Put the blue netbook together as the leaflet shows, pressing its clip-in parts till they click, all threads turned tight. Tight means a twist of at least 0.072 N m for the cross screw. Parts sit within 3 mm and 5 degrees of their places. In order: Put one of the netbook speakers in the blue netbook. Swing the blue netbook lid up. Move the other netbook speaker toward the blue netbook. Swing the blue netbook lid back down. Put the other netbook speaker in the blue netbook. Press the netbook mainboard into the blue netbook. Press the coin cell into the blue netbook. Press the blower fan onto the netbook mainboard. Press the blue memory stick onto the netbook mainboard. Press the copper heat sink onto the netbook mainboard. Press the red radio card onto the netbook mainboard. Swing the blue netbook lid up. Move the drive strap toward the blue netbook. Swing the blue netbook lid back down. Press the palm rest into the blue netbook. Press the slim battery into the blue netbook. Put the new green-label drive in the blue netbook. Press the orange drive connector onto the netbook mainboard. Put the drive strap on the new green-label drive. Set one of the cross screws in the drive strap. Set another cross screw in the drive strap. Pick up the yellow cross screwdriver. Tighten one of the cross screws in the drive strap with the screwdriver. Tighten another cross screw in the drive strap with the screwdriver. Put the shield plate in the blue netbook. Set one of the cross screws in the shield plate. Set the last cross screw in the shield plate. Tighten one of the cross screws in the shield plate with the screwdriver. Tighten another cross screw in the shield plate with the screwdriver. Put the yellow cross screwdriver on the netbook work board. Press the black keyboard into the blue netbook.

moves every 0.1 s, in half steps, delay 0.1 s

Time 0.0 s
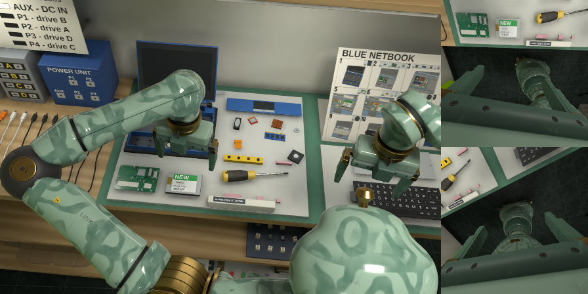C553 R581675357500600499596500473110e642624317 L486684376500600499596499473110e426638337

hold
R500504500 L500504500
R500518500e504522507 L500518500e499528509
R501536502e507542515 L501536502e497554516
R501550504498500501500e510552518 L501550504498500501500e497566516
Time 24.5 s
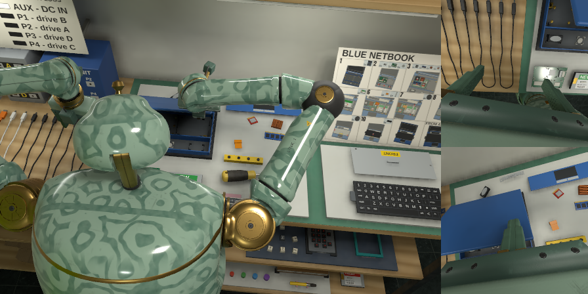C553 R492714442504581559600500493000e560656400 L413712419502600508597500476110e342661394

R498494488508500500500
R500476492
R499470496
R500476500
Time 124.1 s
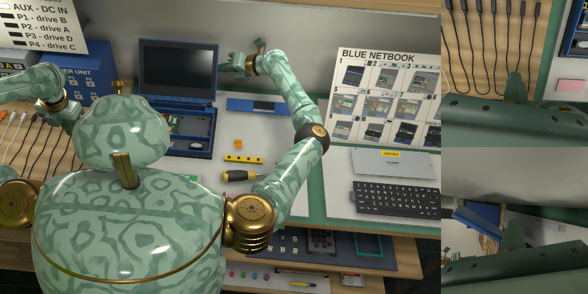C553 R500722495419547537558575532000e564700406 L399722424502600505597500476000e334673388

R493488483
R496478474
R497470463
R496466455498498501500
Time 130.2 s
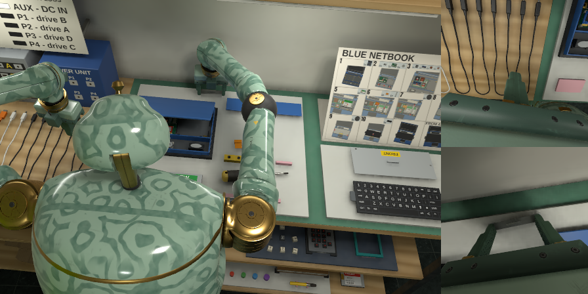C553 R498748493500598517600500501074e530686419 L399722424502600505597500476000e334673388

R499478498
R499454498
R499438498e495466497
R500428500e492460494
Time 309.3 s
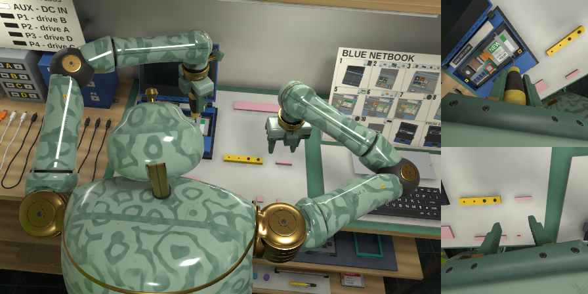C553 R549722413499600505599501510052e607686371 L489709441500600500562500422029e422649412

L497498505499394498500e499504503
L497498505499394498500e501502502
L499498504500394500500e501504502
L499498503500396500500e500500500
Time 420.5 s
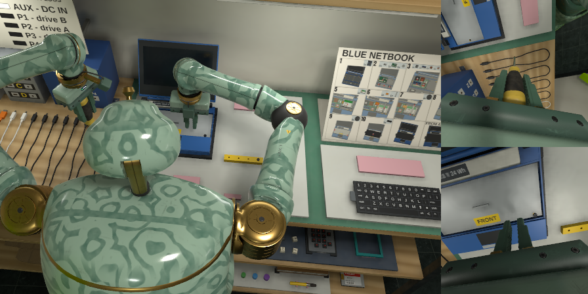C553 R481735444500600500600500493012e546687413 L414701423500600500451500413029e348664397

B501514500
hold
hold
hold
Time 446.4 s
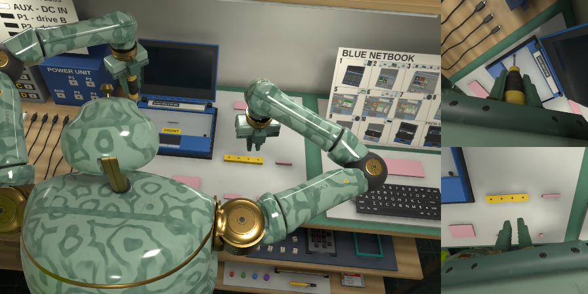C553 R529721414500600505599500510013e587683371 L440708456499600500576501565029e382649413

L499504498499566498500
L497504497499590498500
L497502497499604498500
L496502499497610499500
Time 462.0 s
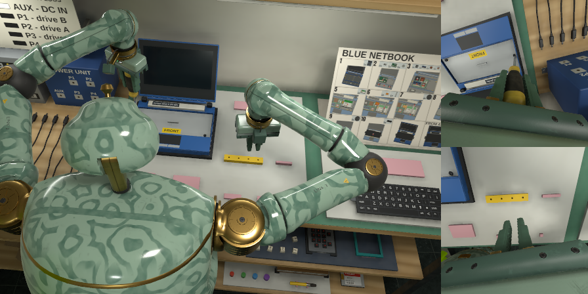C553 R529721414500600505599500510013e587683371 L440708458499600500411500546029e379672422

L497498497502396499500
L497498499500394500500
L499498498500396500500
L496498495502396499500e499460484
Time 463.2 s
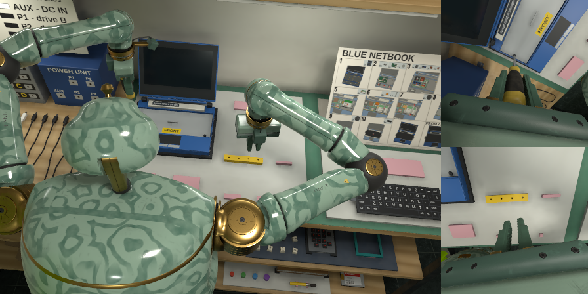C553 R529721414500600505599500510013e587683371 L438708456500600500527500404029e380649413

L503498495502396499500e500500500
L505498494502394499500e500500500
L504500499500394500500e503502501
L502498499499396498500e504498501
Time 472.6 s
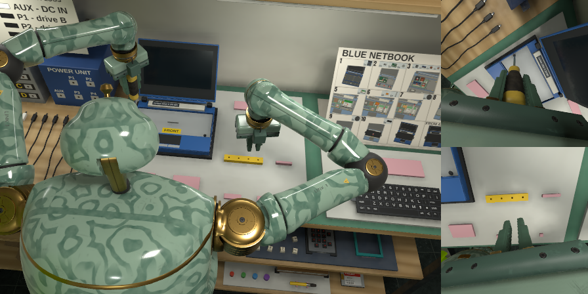C553 R529721414500600505599500510013e587683371 L440708456499600500576501564029e382649413

L496506499499546498500
L498504501499548498500
L500504500500548500500
L500504500500550500500
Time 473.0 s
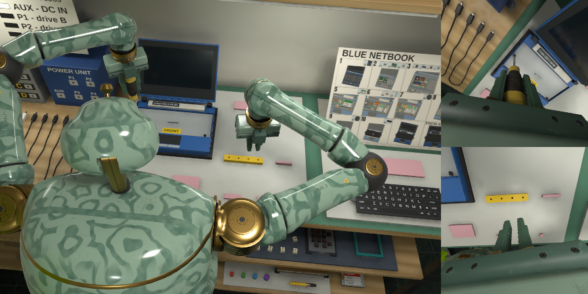C553 R529721414500600505599500510013e587683371 L440709456500600499593501537029e380652415

L498504501499548498500
L495504497501548497500
L499504496502548499500
L500504500500548500500
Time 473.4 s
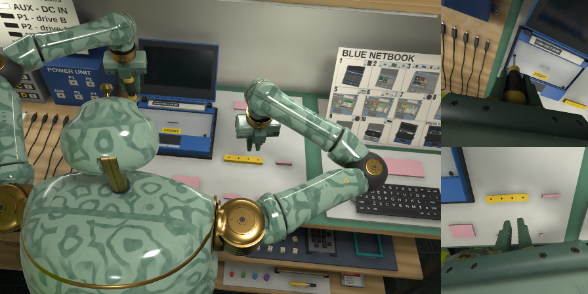C553 R529721414500600505599500510013e587683371 L439709455500600500600500499029e378657417

L501504502498548501500
L500504500500550500500
L496504499501550497500
L496504501499548498500
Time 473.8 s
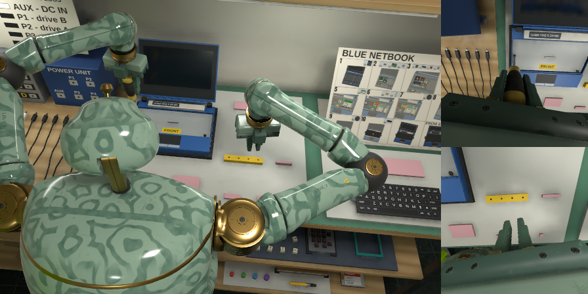C553 R529721414500600505599500510013e587683371 L439709455499600500595501470029e378659418

L500504500500536500500
L500500500500490500500
hold
hold
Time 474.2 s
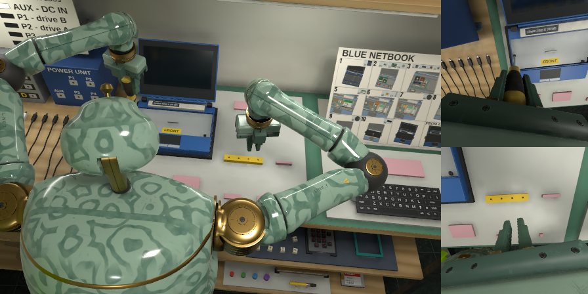C553 R529721414500600505599500510013e587683371 L439709456500600499593500462029e377661418

hold
hold
L499496498502496499500
L499494498502494499500
L500488500500494500500
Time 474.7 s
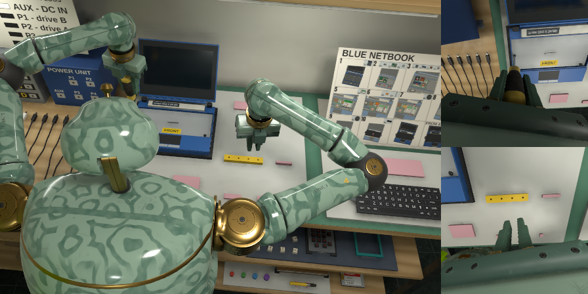C553 R529721414500600505599500510013e587683371 L439708455500600500594500465029e377660418

L500486500500496500500
L499490498
hold
hold
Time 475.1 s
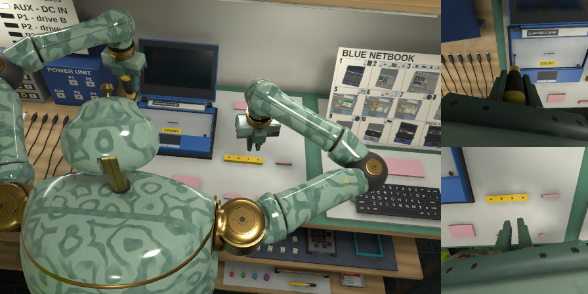C553 R529721414500600505599500510013e587683371 L439707456500600500594500466029e377659417

L500498500
L502498499
L506496498500506500500
L515492495500516500500
L543490489501538502500
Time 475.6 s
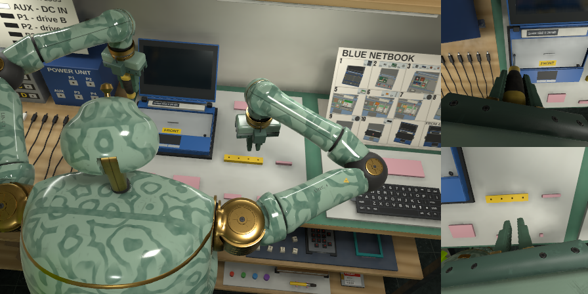C553 R529721414500600505599500510013e587683371 L439706456500600500594500465029e378659418

L566488484501562502500
L583490483500580500500
L590492480500590500500
L594496479500594500500
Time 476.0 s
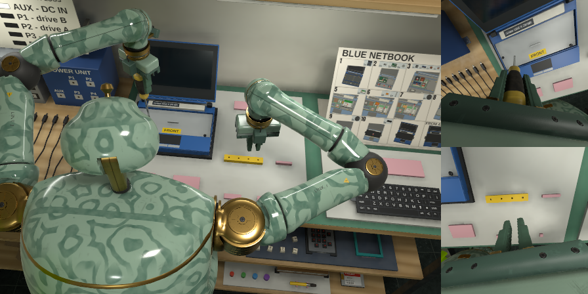C553 R529721414500600505599500510013e587683371 L452704453500600500572500430029e388661420

L596496479500596500500
L594498479500594500500
L593500477502594499500
L592500478502590499500
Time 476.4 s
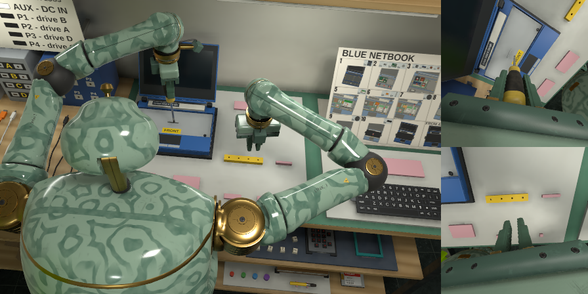C553 R529721414500600505599500510013e587683371 L472704449499600499509499400029e407666422

L586500480502586499500
L565500486500566500500
L539500490502540499500
L515498495501518497500
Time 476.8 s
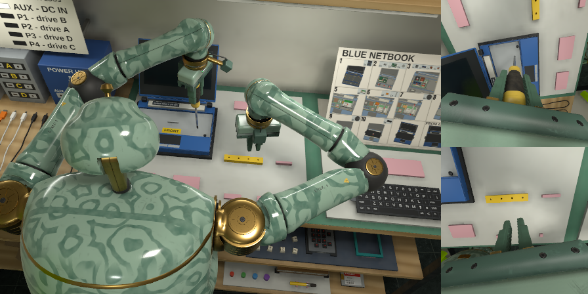C553 R529721414500600505599500510013e587683371 L489704445499600499451499413029e426671418

hold
L500498500500500500500
hold
hold
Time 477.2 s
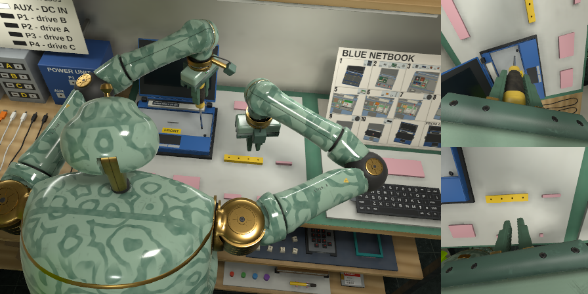C553 R529721414500600505599500510013e587683371 L491704444500600500444500417029e428671417

L501500497500502500500
L504502492
L508506487500502500500
L510508484
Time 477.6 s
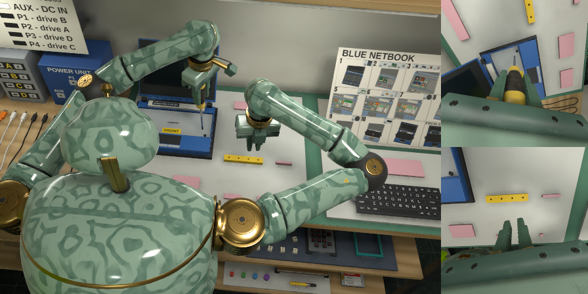C553 R529721414500600505599500510013e587683371 L492704444500600500444500417029e428672417

L507506489500502500500
L503504495e503512501
hold
hold
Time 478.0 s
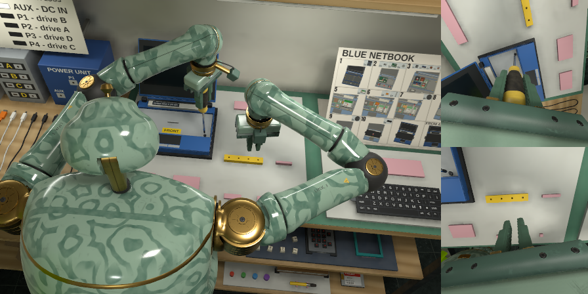C553 R529721414500600505599500510013e587683371 L493706442500600500443500418029e429674417

hold
hold
L499500498
L499504498
L499508498
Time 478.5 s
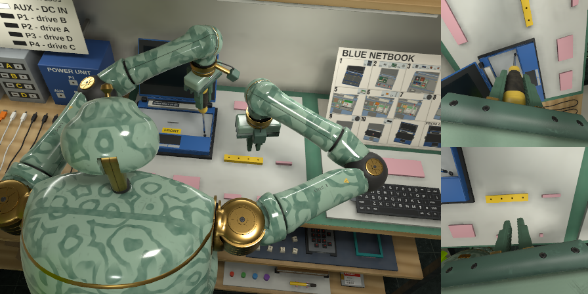C553 R529721414500600505599500510013e587683371 L493706442500600500443500418029e429674417

L499510498
L499498498
L500498500
hold
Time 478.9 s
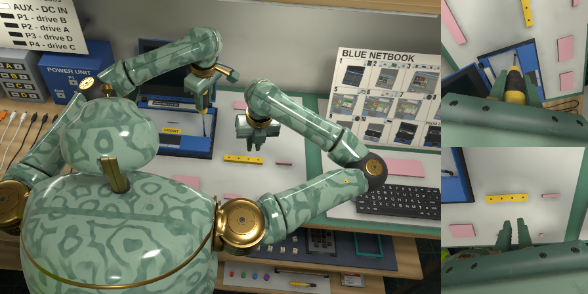C553 R529721414500600505599500510013e587683371 L493707441500600500443500418029e429674417

hold
hold
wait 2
L499500498
L499502496502504499500
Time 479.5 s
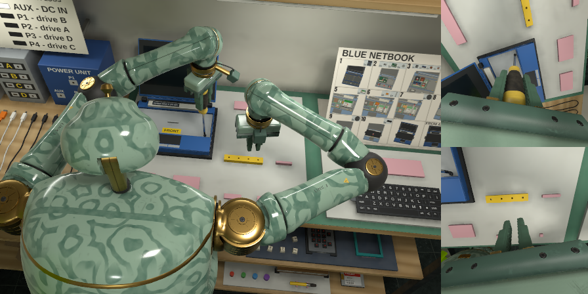C553 R529721414500600505599500510013e587683371 L493707442500600500443500418029e429674417

L500504500500532500500
L501504502500564500500e503510501
L501504502500586500500e503506501
L501504502500600500500e503502501
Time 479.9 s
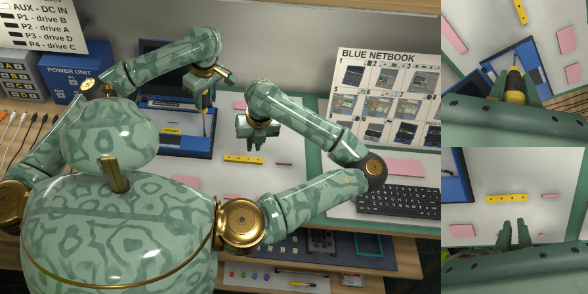C553 R529721414500600505599500510013e587683371 L494707442500600500425500433029e429675417

L506504505499606503500e511504495
L506504505499606503500e513504494
L506504500501606502500e507504496
L502504499502606499500e503502501
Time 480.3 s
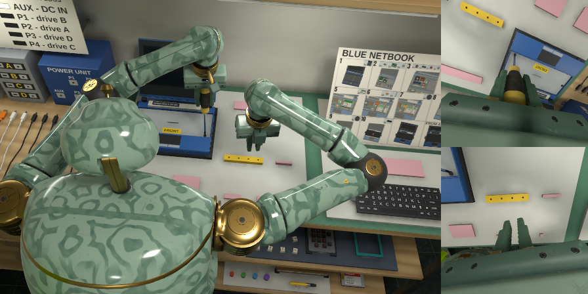C553 R529721414500600505599500510013e587683371 L495707442500600499401500511029e431676416

L501504497502606499500e503502501
L504504499501606502500e508498498
L506504498501608502500e507500496
L503504497501606502500e508504500
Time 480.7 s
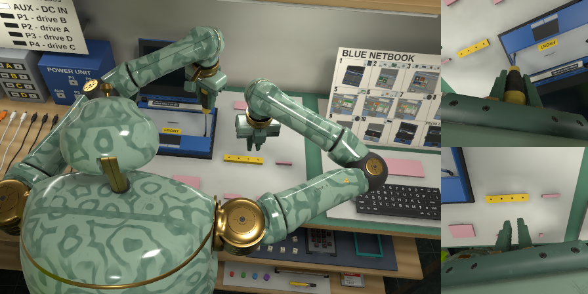C553 R529721414500600505599500510013e587682371 L495707442501600500429501571029e431676416

L501502496500596500500e499502503
L501502496500580500500
L501502497500548500500
L501502497500518500500
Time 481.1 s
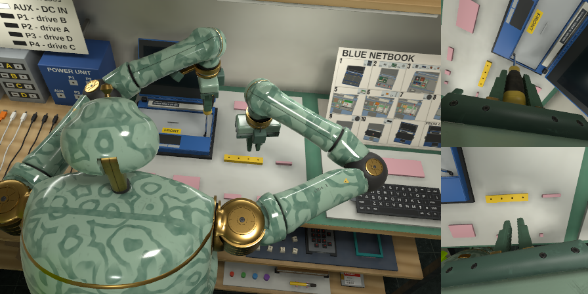C553 R529721414500600505599500510013e587683371 L496707441500600500496500600029e432676416

hold
hold
L500498500499484498500
L498494501499466498500
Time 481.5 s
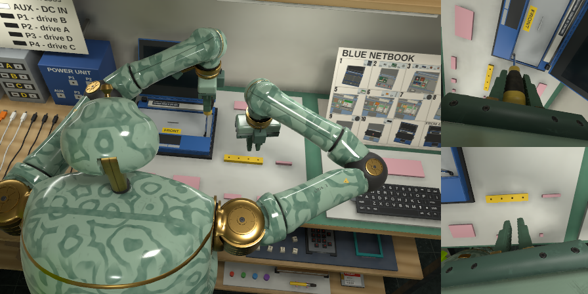C553 R529721414500600505599500510013e587683371 L496707441500600501498499600029e432676416

L499492503499446498500
L499494503500428500500
L499496503500412500500
L496498501502402499500
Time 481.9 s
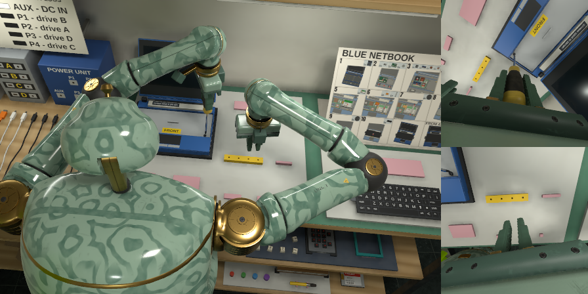C553 R529721414500600505599500510013e587683371 L496707442500600500455500589029e432672415

L492498502501396497500e483466499
L492498502499396498500
L494496500499396498500
L497498499500396500500
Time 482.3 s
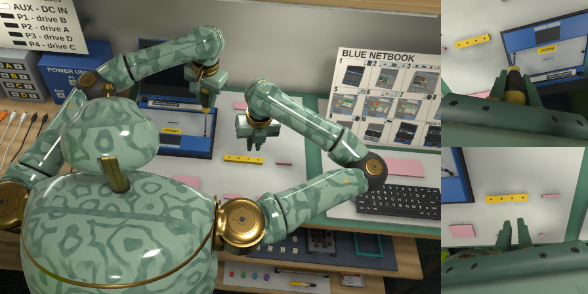C553 R529721414500600505599500510013e587683371 L495707442500600500406500534029e429666415

L495498497500396500500e492484496
L492498496499394498500e490492503
L492498496499394498500e489494504
L497498497500396500500e496496499
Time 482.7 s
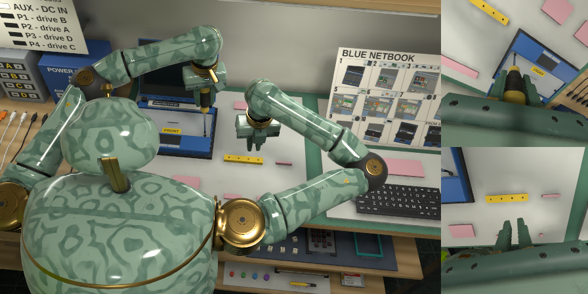C553 R529721414500600505599500510013e587683371 L494707442500600500405500467029e428664414

Re499504503 L496498495500396500500e496498501
L498498492500394500500e492498500
L500498492500396500500e495494497
L501500491500396500500e500496500
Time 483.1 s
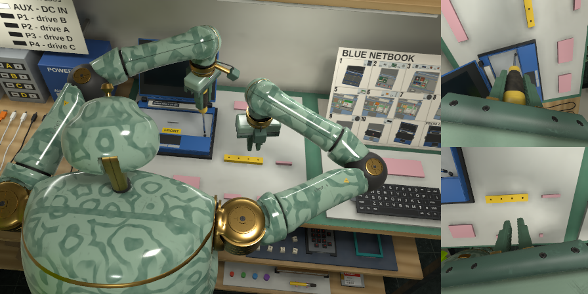C553 R529721414500600505599500510013e587683371 L493706441500600500455501411029e426663415

L500498494499396498500e496496501
L500498494499394498500e496498501
L498498494499394498500e501498502
L505498494500396500500e503498495
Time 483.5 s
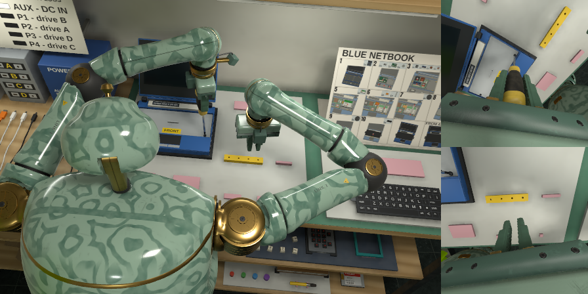C553 R529721414500600505599500510013e587683372 L493707440500600500530500405029e426662414

L505498496500394500500e505500496
L503498497499394498500e504504501
Re501496497 L504498499499394498500e503504501
L504498501499396498500e508502500
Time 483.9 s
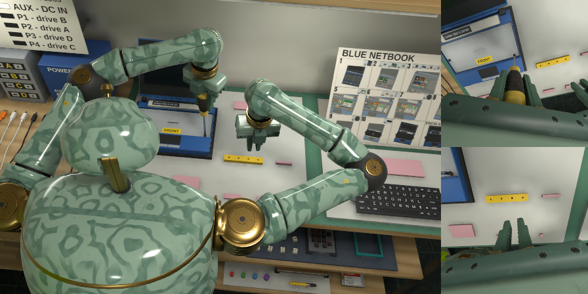C553 R529721414500600505599500510013e587683372 L494707439500600500588500453029e427662414

L506498498500406500500e508500498
L504502499500422500500e504508499
L502504499502452499500
L502510499500488500500
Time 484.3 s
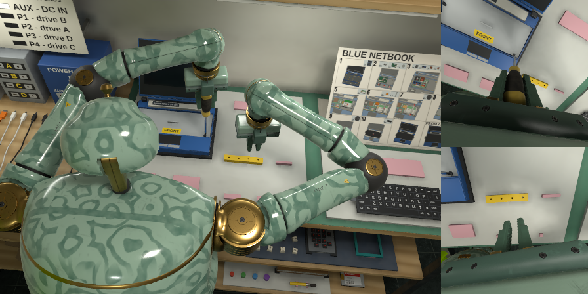C553 R529721414500600505599500510013e587683371 L495707440500600500598500519029e428663414

L499506496500530500500
L495504497500564500500
L494504500498590501500
L494504500499604503500
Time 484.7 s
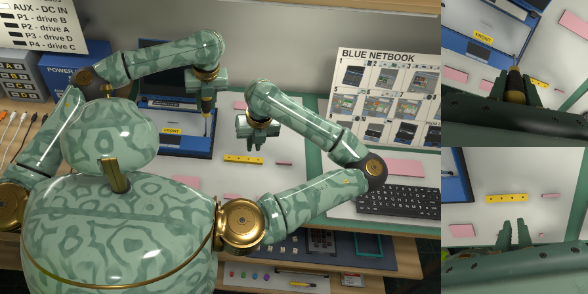C553 R529721414500600505599500510013e587683371 L495707439500600501600500504029e427665415

L493506498501610502500
L494506500501610502500
L495502504498610501500
L497502503499610503500
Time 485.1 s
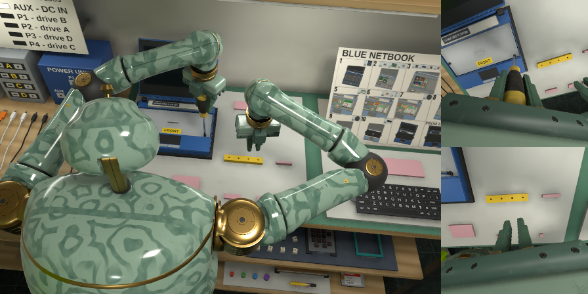C553 R529721414500600505599500510013e587683371 L494708439500600501575500433029e427671417

L497502503501610502500
L497502503501610502500e504516501
L495500506500608500500e501502502
L499500504501608502500e501500497
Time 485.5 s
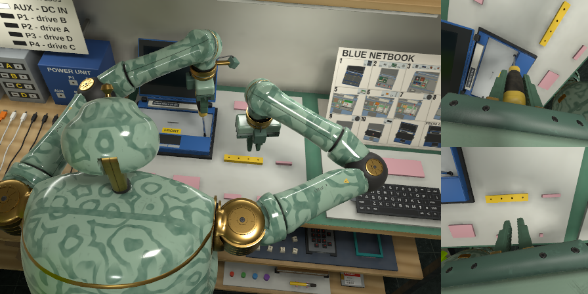C553 R529721414500600505599500510013e587683371 L493708441500600500493500400029e428676418

L500500506501608502500e503500497
L500500508501608502500e507500496
L501500504503608501500e506502498
L503500503504608501500e508500498
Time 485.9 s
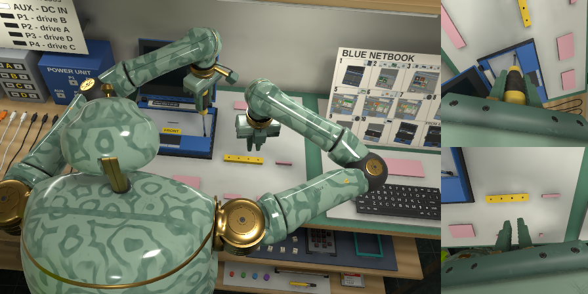C553 R529721414500600505599500510013e587683371 L493708442501600499431499427029e429676418

L503500503504608501500e506496498
L506500505503608501500e509498495
L504500501504608501500e504500499
L506500500504608501500e501502497
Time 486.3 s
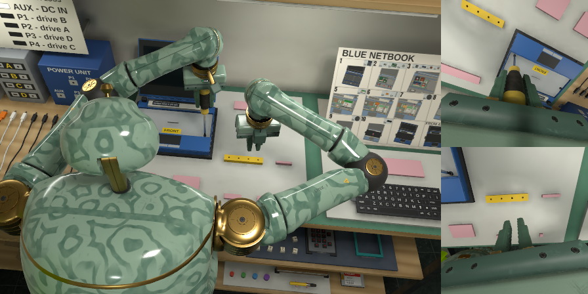C553 R529721414500600505599500510013e587683371 L494708442500600499400500498029e430676417

L505500503502608499500e503504497
L504500501502610499500e504504499
L506500498504608499500e498500501
L505500496504606499500
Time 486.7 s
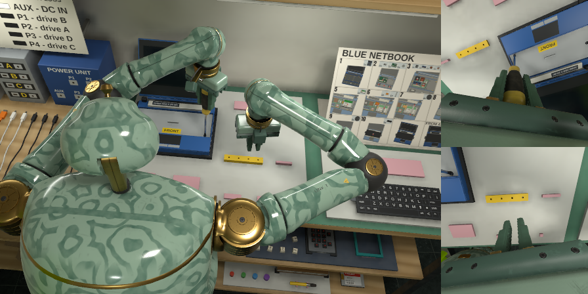C553 R529721414500600505599500510013e587683371 L495708442499600499436501577029e432676416

L506500498502596499500e499502498
L502500499501582497500
L501500497503548497500
L502500499503518497500
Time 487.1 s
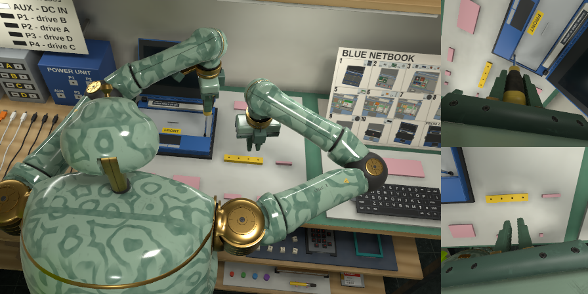C553 R529721414500600505599500510013e587683371 L496708441499600499496501600029e432677416

hold
hold
L500494500503484497500
L501490502503466497500
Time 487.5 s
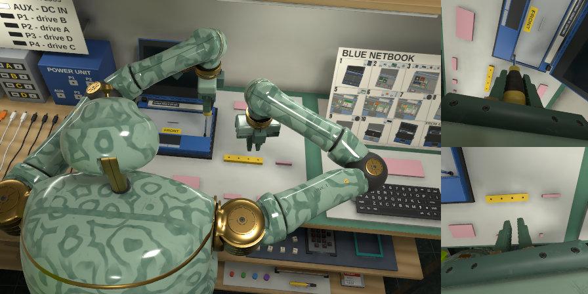C553 R529721414500600505599500510013e587683371 L496708441499600499500501600029e433677416

L499490504501444497500
L501494502502426499500
L499498503500410500500
L495498504499402498500
